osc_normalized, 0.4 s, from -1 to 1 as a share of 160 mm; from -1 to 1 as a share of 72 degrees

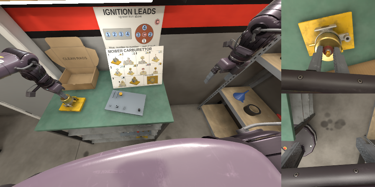R 390 -473 267, 0 0 -100, 0 -100 0, 110. L 548 419 119, 0 0 -100, 50 87 0, 20. Base. Camera 127 -14 631, 56 -11 -82, -18 -98 0

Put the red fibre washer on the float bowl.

[0.000, 0.000, 0.000, 0.000, 0.000, 0.000, -1.00, -0.003, 0.001, 0.000, 0.000, 0.000, 0.003, 0.35, 0.000, 0.000, 0.000]
